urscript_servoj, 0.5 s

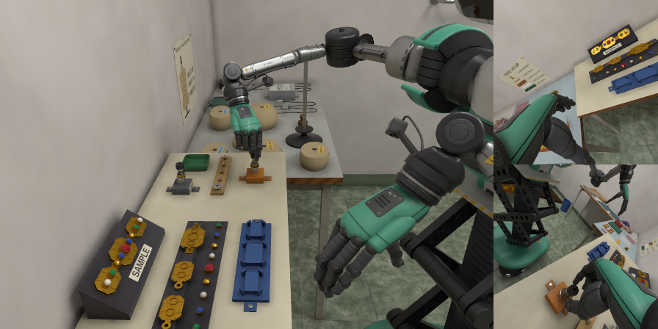R joints 106 72 -108 76 -48 85 84, 465 -398 904, -2 -1 -100, -10 100 -1, 17, tips 15 25 125, 15 69 126, 6 44 74, -10 40 66, -21 39 59. L joints 58 55 -38 133 51 -98 55, 457 180 992, 0 0 -100, -100 0 0, 96, tips 15 12 123, 21 -106 124, 4 -106 125, -12 -107 122, -28 -104 102. Torso joints 226. Base. Camera 696 551 1388, -19 -86 -47, -97 24 -5
servoj([1.8527, 1.2558, -1.8786, 1.3323, -0.8446, 1.4802, 1.4613]) # right
rq_move(211) # right
set_thumb([0.015, 0.025, 0.125]) # right
set_index([0.015, 0.069, 0.126]) # right
set_middle([0.006, 0.044, 0.074]) # right
set_ring([-0.010, 0.040, 0.066]) # right
set_little([-0.021, 0.039, 0.059]) # right
servoj([1.0036, 0.9662, -0.6582, 2.3142, 0.8832, -1.7070, 0.9627]) # left
rq_move(0) # left
set_thumb([0.015, 0.012, 0.123]) # left
set_index([0.021, -0.106, 0.124]) # left
set_middle([0.004, -0.106, 0.125]) # left
set_ring([-0.012, -0.107, 0.122]) # left
set_little([-0.028, -0.104, 0.102]) # left
set_torso([0.226])
set_base([0.000, 0.000, 0.0000])

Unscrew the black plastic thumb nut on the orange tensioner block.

servoj([1.8691, 1.5564, -1.8468, 1.7208, -1.0980, 0.9949, 2.2665]) # right
set_thumb([0.016, 0.025, 0.124]) # right
set_little([-0.021, 0.040, 0.059]) # right
servoj([1.0047, 0.9642, -0.6601, 2.3111, 0.8815, -1.7070, 0.9612]) # left
set_base([0.000, 0.000, -0.0003])
